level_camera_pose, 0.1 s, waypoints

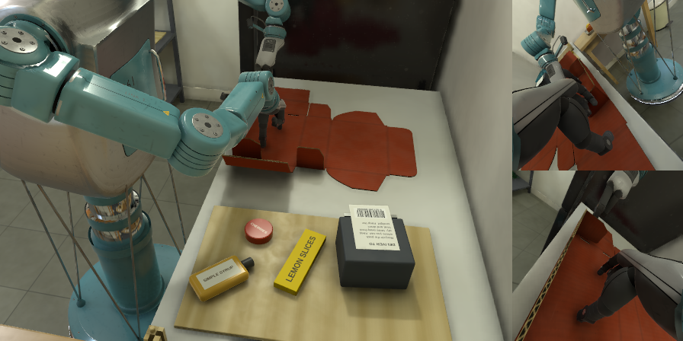R 39 659 977, 1 100 1, 49 -1 87, 55, tips 14 -3 124, 14 91 126, 6 44 70. L 22 619 1172, 0 100 0, 23 0 97, 40, tips 15 -8 117, 15 -83 118, 6 -44 74. Base. Camera 675, 0 63 78, 100 1 0
R510665494501600501549499587055t500500500i500500500m500500500 L506655543500600500523500597040t500500500i500500500m500500500 B500500500

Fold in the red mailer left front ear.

R510669494500600500550500587040t502512501i502494500m500500497 L503653537500600500523500597041t501500500i498496499 B500501500
